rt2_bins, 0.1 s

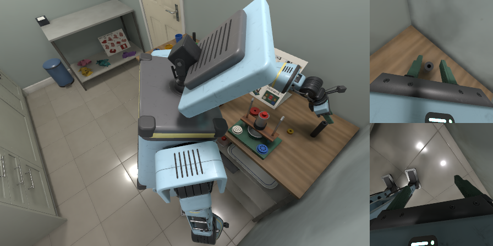R 118 -301 393, 0 0 -100, -2 -100 0, 110. L 733 -9 1019, 61 -35 -71, -50 -87 0, 44. Base. Camera 31 -427 1716, 2 60 -80, 99 -14 -8

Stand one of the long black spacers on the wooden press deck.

0 128 128 128 128 128 128 0 128 128 119 127 127 128 153 128 128 128
